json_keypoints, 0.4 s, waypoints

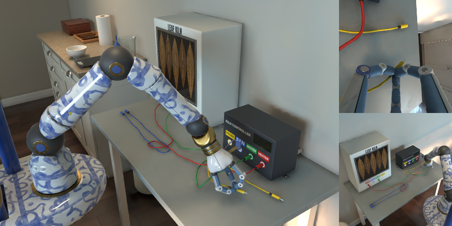R 565 -323 43, 27 -52 -81, -57 -76 31, 1, tips 0 -10 133, 5 3 130, -8 6 133. Base. Camera -9 -946 758, 42 78 -46, 87 -50 -5
{"arm": {"points": [533.2, -260.2, 139.8, 571.4, -314.8, 39.4, 559.4, -331.0, 45.9], "thumb": [0.0, -9.6, 132.9], "index": [4.8, 2.9, 129.8], "middle": [-8.3, 6.4, 133.5]}, "base": [0.0, 0.0, 0.000]}

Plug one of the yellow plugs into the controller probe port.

{"arm": {"points": [531.2, -251.1, 154.2, 569.5, -306.5, 54.4, 558.1, -321.7, 60.5], "thumb": [0.0, -1.7, 126.9], "index": [-1.5, -1.0, 125.4], "middle": [2.1, -1.1, 124.8]}, "base": [0.0, 0.1, 0.000]}
